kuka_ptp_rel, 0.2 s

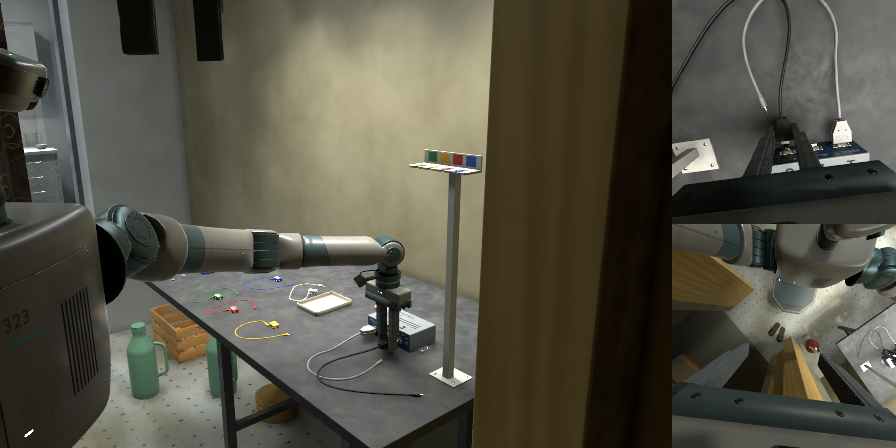R joints 163 19 -108 80 -23 111 -117, 353 -79 737, 0 0 -100, 0 100 0, 128. L joints 32 69 -28 55 72 -84 22, 479 802 27, 0 0 -100, -72 69 0, 30. Torso joints 740. Base. Camera 557 -544 703, -15 96 -25, 99 15 -2

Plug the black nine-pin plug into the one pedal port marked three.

L: PTP_REL {A1 0.05, A2 -0.03, A3 -0.02, A4 -0.07, A5 -0.03, A6 -0.01, A7 -0.04}
L: GRIP(0.2)
